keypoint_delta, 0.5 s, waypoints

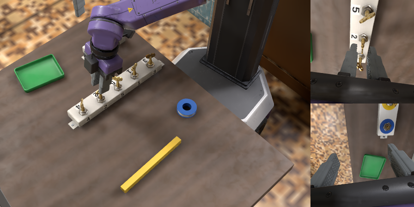R -227 908 960, 0 100 0, 78 0 -62, 94. L -123 978 733, -14 99 -7, 63 3 -78, 22. Camera 1870, 2 82 57, 100 -2 0

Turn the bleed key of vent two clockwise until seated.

R500500500 L500515499500501501494499496
